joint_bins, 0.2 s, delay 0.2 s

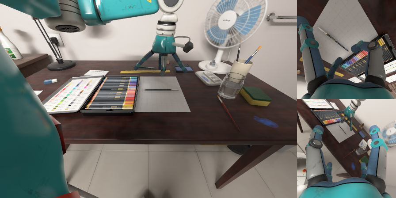R joints 29 27 -17 131 69 -73 93, 383 -48 1029, 24 87 -42, 91 -36 -22, 126, tips 0 -73 123, 72 0 123, 0 72 123, -72 0 123. L joints 47 55 -43 101 -110 100 -88, 454 315 863, -4 3 -100, -70 -72 0, 33, tips 0 23 111, 94 0 110, 0 -24 111, -96 0 108. Torso joints 436. Camera 138 62 1041, 56 57 -61, 71 -70 0

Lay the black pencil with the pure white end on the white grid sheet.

done
